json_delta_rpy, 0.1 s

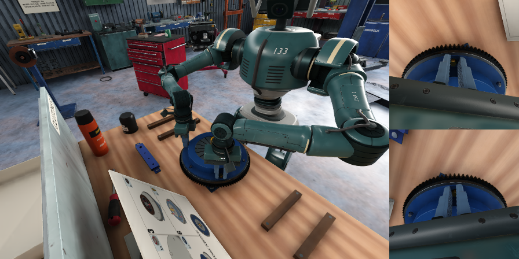R 438 -116 90, -1 0 -100, -81 -59 0, 10. L 460 99 88, 1 0 -100, 64 -77 0, 16. Base. Camera 777 347 593, -52 -61 -60, -74 68 -5

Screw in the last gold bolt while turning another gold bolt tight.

{"right": {"position": {"x": -1.2, "y": -0.4, "z": 0.0}, "rotation": {"roll": -0.2, "pitch": 0.1, "yaw": -11.7}, "grip": 0.00}, "left": {"position": {"x": -1.0, "y": 0.6, "z": 0.5}, "rotation": {"roll": -0.2, "pitch": -0.2, "yaw": 12.1}, "grip": 0.22}}
